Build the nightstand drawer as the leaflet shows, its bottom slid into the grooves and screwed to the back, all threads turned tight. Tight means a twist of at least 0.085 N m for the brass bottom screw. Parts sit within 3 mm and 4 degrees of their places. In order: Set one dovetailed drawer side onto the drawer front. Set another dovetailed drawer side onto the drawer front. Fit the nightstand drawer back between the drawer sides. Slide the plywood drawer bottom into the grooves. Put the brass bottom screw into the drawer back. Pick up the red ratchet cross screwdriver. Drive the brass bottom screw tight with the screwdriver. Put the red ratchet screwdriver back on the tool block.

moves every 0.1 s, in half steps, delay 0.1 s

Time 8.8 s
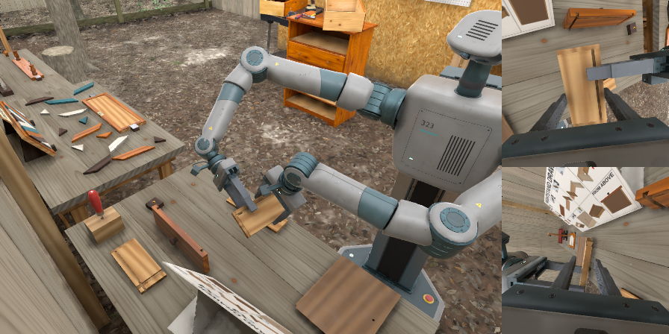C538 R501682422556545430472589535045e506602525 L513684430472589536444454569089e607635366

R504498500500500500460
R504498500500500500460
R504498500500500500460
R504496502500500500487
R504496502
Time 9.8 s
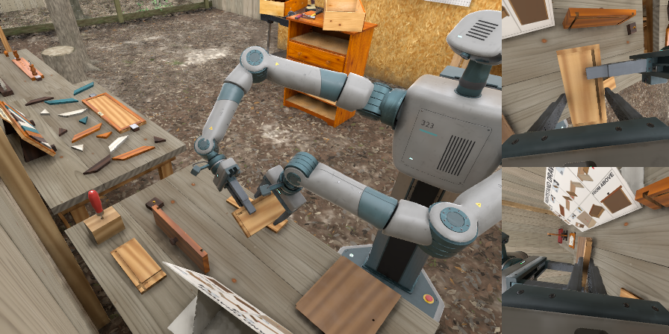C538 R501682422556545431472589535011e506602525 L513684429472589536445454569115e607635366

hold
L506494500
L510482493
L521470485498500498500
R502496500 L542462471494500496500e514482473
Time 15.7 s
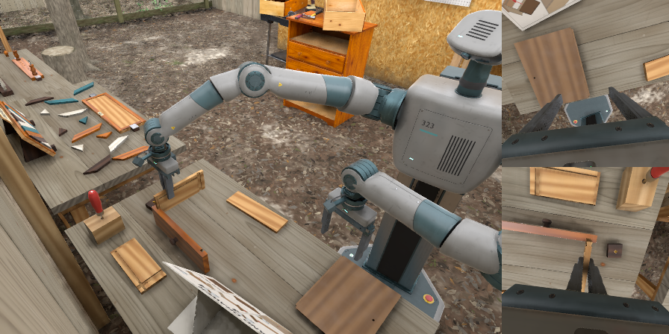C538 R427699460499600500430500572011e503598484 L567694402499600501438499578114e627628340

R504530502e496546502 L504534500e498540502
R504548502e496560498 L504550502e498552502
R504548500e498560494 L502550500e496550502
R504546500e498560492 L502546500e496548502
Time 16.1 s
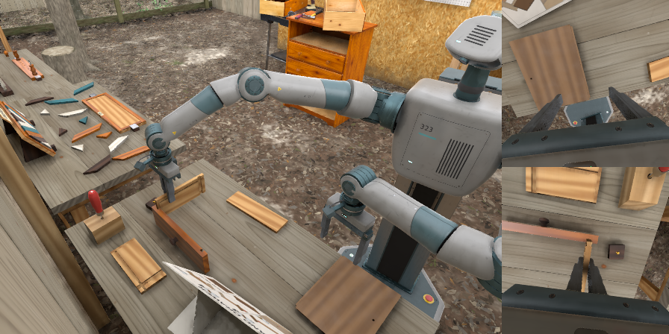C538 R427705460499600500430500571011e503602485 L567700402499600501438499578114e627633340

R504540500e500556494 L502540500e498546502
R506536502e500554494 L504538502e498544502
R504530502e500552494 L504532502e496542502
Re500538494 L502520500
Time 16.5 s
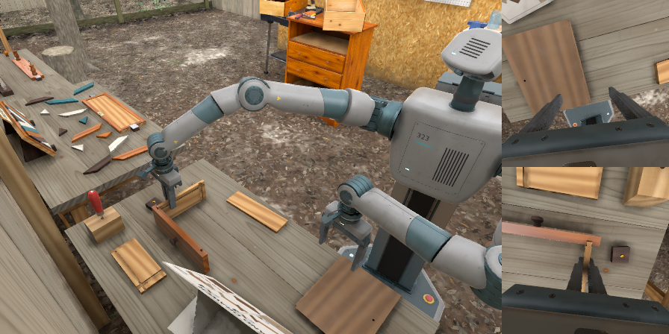C538 R427713460499600500430500572011e503612485 L567709402499600501438499578114e627642340

R504504500e500526494 Le498514502
Re500514492 L502500500
hold
hold
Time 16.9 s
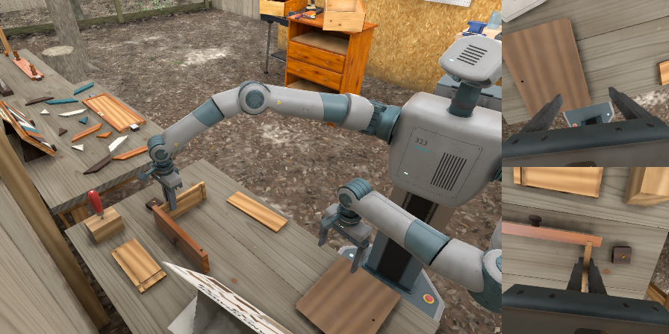C538 R427714460499600500430500572011e503613485 L567710402499600501438499578114e627644340

hold
R504500500500500500524
hold
hold
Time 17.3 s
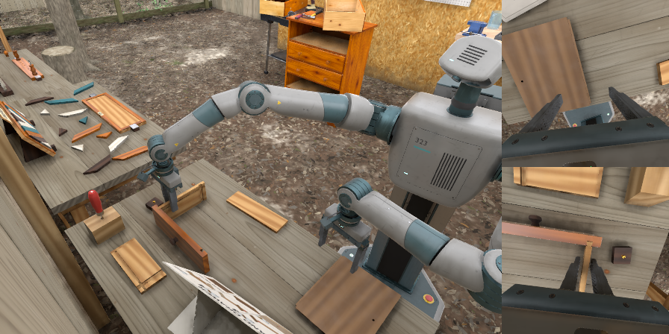C538 R427714460500600500430500572035e503614485 L567710402499600501438499578114e627644340

hold
R504494502
R504486502
R504474502
R504450500
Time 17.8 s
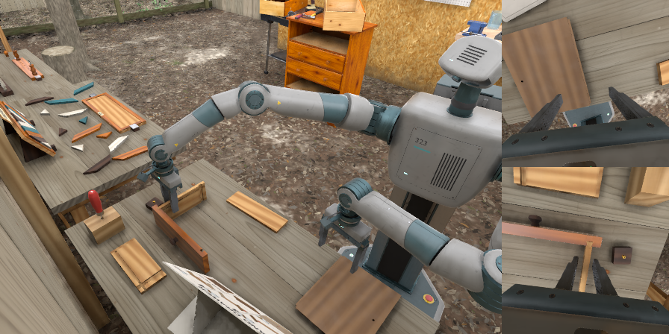C538 R427714460500600500430500572035e503613485 L567710402499600501438499578114e627644340

R504430500
R504428502
R504440502
R504464502
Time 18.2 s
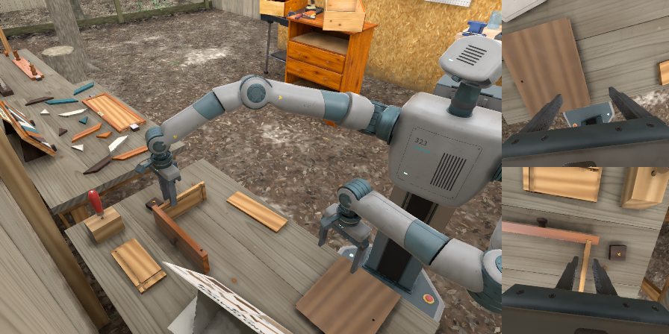C538 R427705460499600500430500572035e504608486 L567710402499600501438499578114e627644340

hold
hold
hold
R506496502500498500540 L504498500498500500460
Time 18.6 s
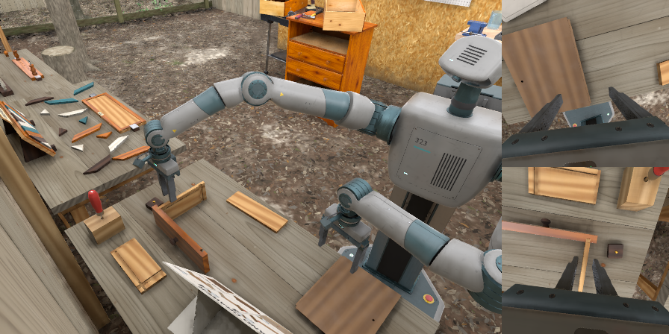C538 R427701460500600500430500572035e505606486 L567710402499600501438499578114e627644340

R508494508500488500540 L504498500498500500460
R511492517500472500540 L504498500500500500460
R518490535500448500540 L502498502500500500471
R525488549500426500540
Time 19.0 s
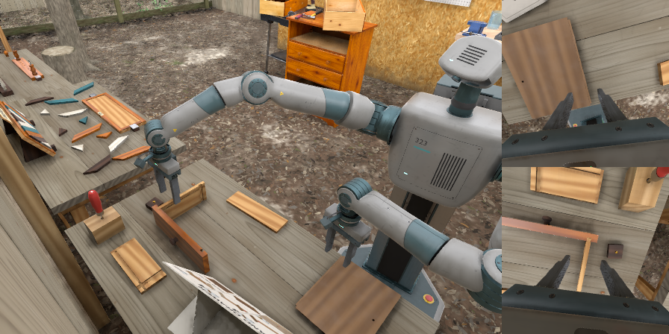C538 R427700461500600500426500567077e505605488 L567710402500600500438500578054e626643341

R530486560500408500512
R532486564500400500500
R532486564500398500500
R532486560500404500500
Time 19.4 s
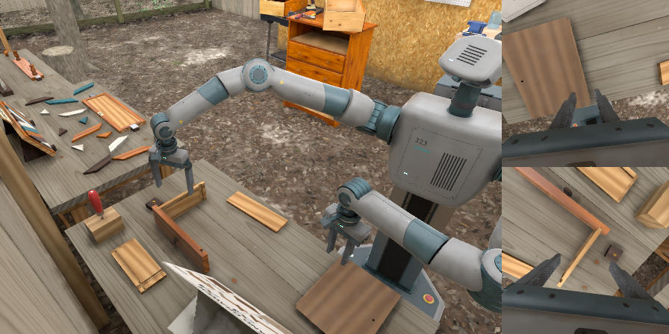C538 R431699470499600500403500525120e506600500 L567710402500600500438500578045e626643341

R525488549500422500500
R520490535500444498500
R513492519502468498500
hold
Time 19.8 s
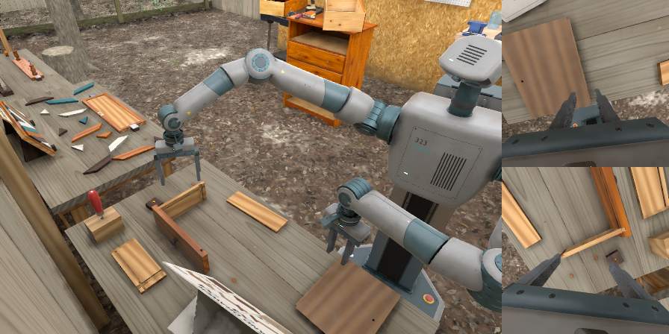C538 R435697480500600499404500474120e509599514 L567710402500600500438500578045e626644341

hold
hold
L504498500
hold
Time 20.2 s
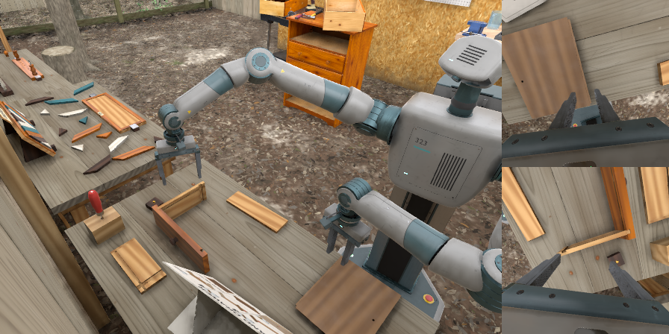C538 R435697480500600500405500470120e509599514 L567710402500600500438500578045e626644341

B500497503
B499490512
B498478524
B497467537
B497457548
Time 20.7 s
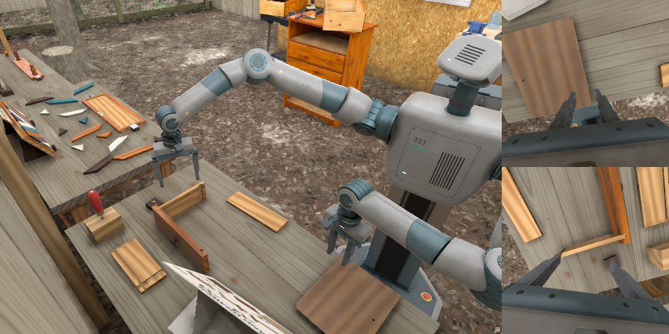C538 R433696475500600500406500467120e504599511 L567710401499600500435499576045e628644342

B497449557
B497443563
B497441566
R504496500 B497441566
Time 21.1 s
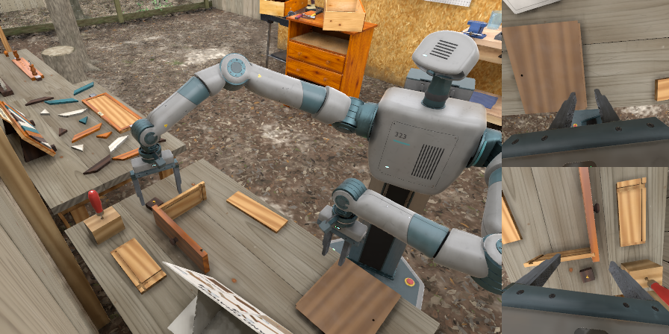C538 R419697453501600500412500453120e485599499 L563710401500600500424500565045e633644352

B498443564
B498448559
B497455551
B497464540
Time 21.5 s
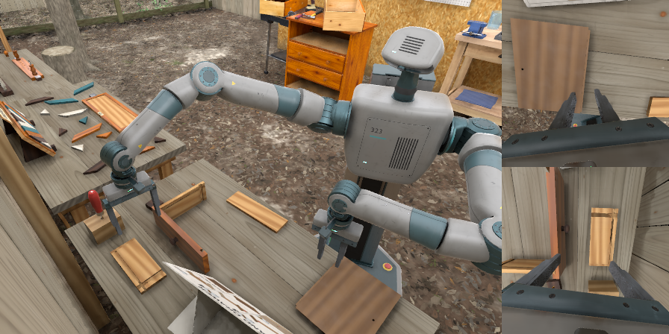C538 R408697423501600500422501437120e465599481 L560710399500600500413500550045e638644363

B498475528
B499487515
hold
hold
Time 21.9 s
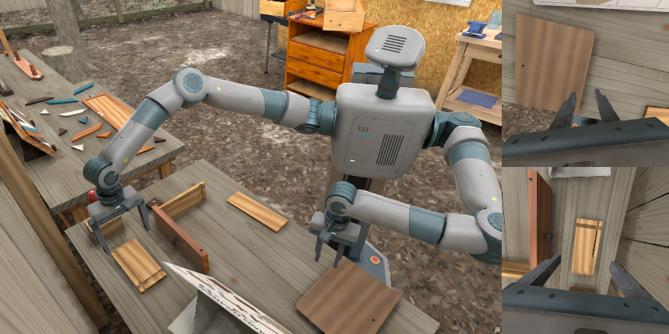C538 R405697408501600500428501431120e456598471 L558710398500600500409500542045e639644369

hold
hold
hold
hold
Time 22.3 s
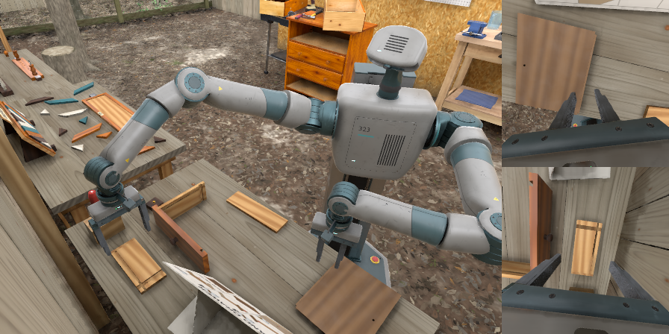C538 R406697408500600500428500431120e456599471 L559710397500600500409500542045e639644369

hold
hold
R506510500
R508528498
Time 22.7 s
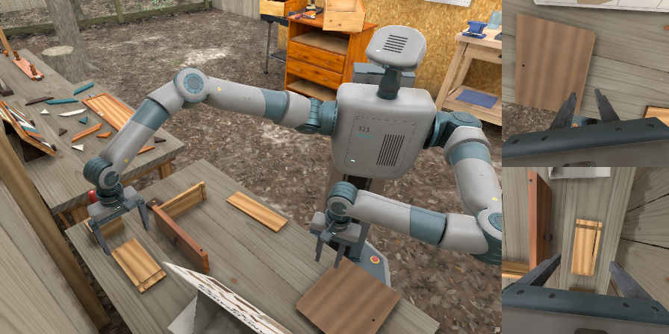C538 R406697408500600500428500431120e456599471 L558710397500600500409500542045e639644369

R512558495
R514576493
R514588495500498500500
R510586497
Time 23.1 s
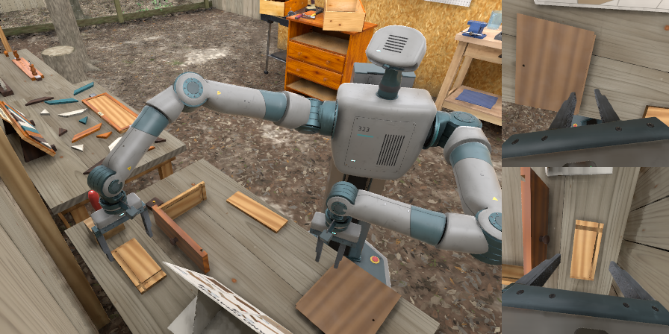C538 R407707407500600500428501431120e455604468 L558710397500600500409500542045e639644369

R506568502
R504548502
R502524502
hold
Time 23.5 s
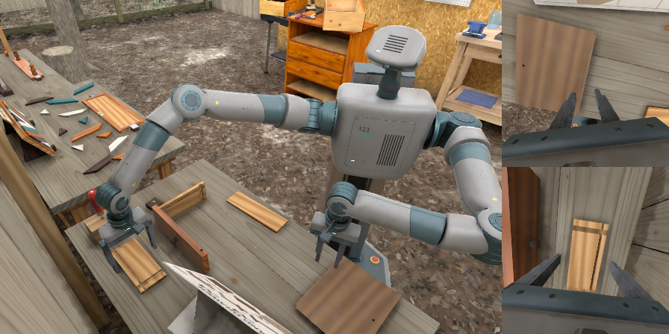C538 R408718407501600501428501430120e454609466 L558710397500600500409500542045e639643369

hold
R504496502
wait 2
R502504502
R502512502
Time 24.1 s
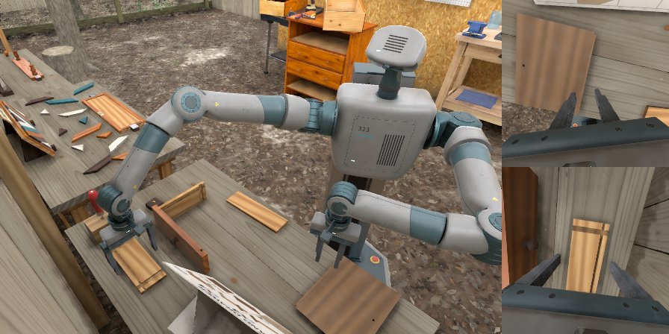C538 R408719407501600500428501430120e454610465 L558710397500600500409500542045e639644369

R500526502498500502500
R500532502
R502532502
R502524502
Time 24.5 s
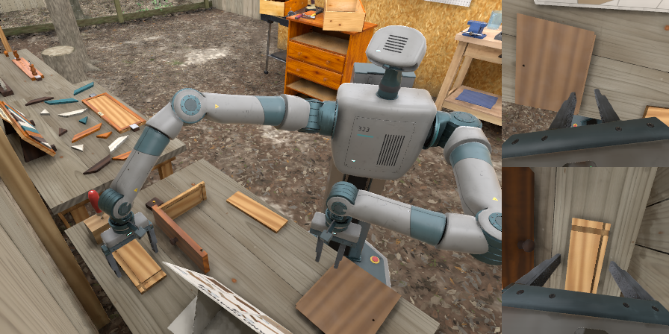C538 R407724407500600500428500430120e454612464 L558710397500600500409500542045e639644369

R502514502
hold
hold
hold
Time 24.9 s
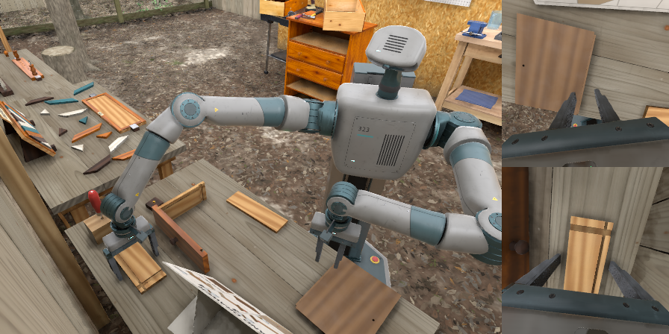C538 R407727407500600500428500430120e453614464 L558710397500600500409500542045e639644369

R502496502500500500460
R502496502500500500460
R504496502500500500460
R504496502500500500460
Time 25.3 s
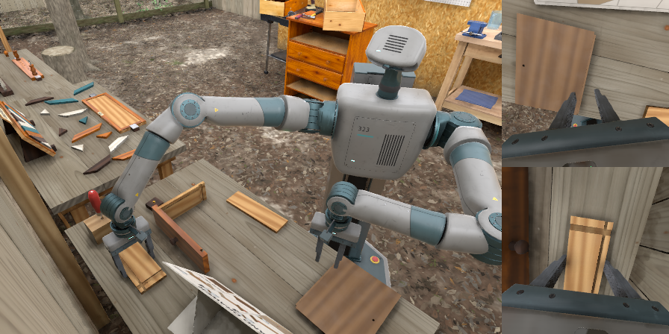C538 R407727407500600500428500430089e453614464 L558710397500600500409500542045e639644369

R504496502500500500490
R502496502500500500490
R502496502500500500490
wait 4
R504478502 L496492500502490502500
R504456502 L490482499504476506500
R504418502 L480466493511454509500
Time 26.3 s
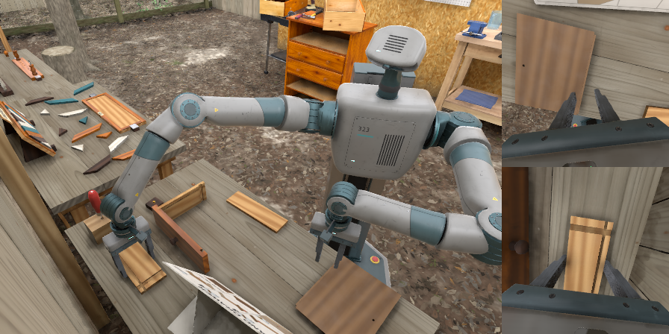C538 R407727407500600500428500430089e454614464 L558710397500600500409500541045e639644369

R504386502 L473454490515436513500
R510364501500498500500 L465444486521422517500
R522360501500492498500 L461438486525414517500
R550374499496478494500 L459436484527412514500
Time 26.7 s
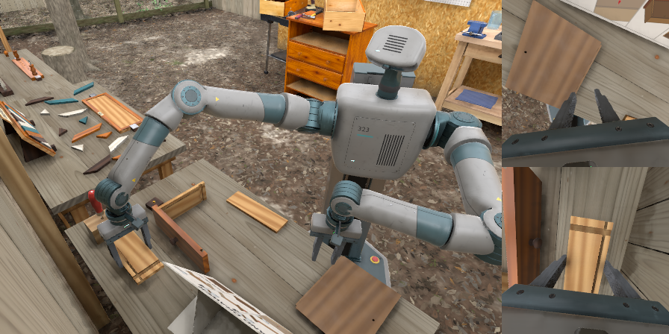C538 R408711407500600499429499430089e455605468 L554703396492599506401491510045e641643368

R582396497491462490500 L457434485531412512500
R614420495487446487500 L459434482533412510500
R638436494483434485500 L459434484537414510500
R652444493479428483500e496484570 L459434484541414508500
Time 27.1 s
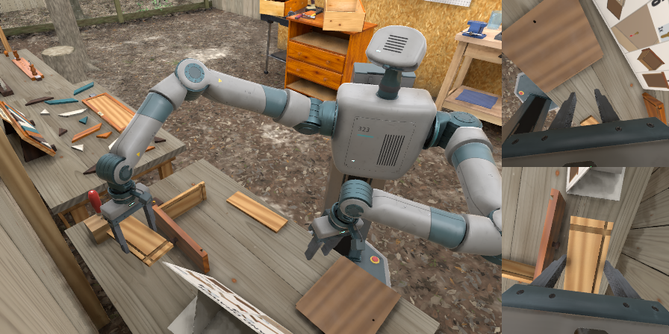C538 R419692406504600495443498418089e456594479 L546692393479596516410487457045e643642368

R658446493477426483500e494496568 L457434485542416505500
R660446490475426483500 L457434483546416503500
R660446490473426486500 L459434484548418501500
R658446491469426488500 L459432484552420499500
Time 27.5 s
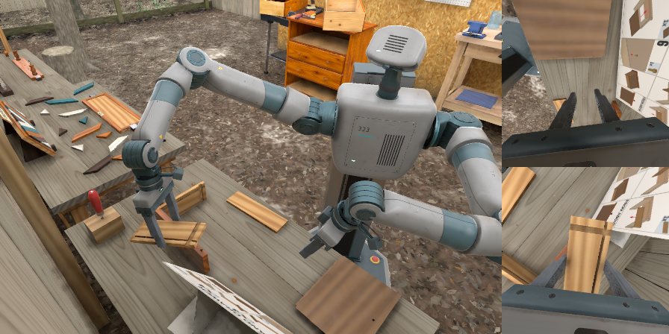C538 R444683404516598487481490402089e456591492 L539682390465591525443501418045e645642367

R658446493467426490500 L459432484554422497500
R658446493463428490500 L459432482556426495500
R660446490461430492500 L459432484558428495500
R660446490459432492500 L459432482562430492500
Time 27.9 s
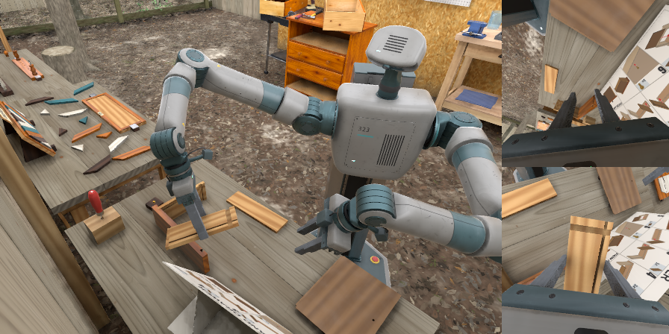C538 R470675403529593479521473406089e454596501 L532670387453582533485530406045e644641367

R658444491458432495500 L459430482564430492500
R652446493458436497500 L461430482567432488500
R644448493458440497500 L461432484567436488500
R618458495464452498500 L459440488565444488500
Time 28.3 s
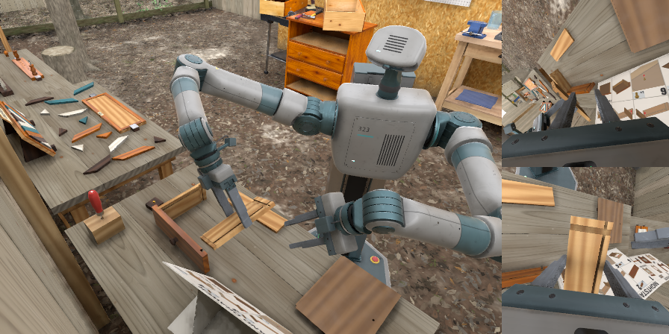C538 R495666401541587472553452430089e452601504 L524659383442571540524562425045e643640368

R586468497474466498500 L456454495557452489500
R550482499484480499500 L450480509544466491500
L447506521528478494500
L448526531
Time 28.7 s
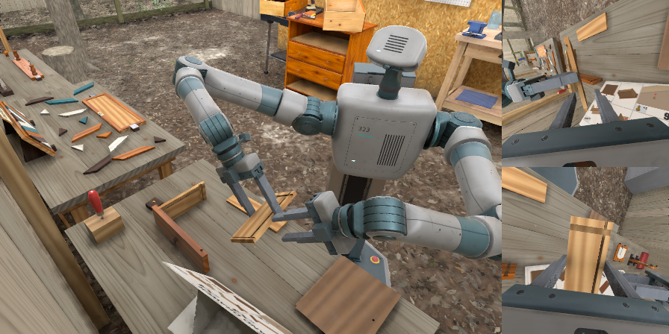C538 R511661400548581468567442453089e451602503 L517651382434561545546579461045e639640369

L450536533504494500500
L462532528
L473524524
hold
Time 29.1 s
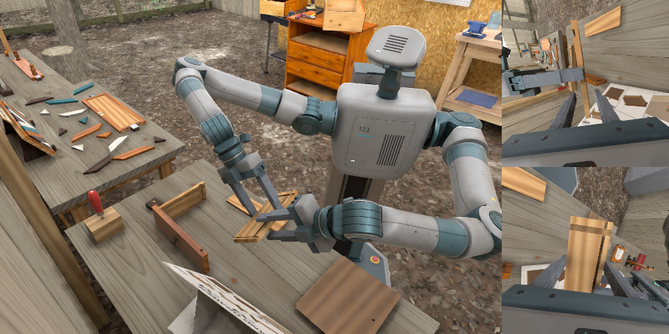C538 R512660400549581467567441455089e451602503 L507657387433559545549581468045e632643371

L496504508
hold
hold
hold
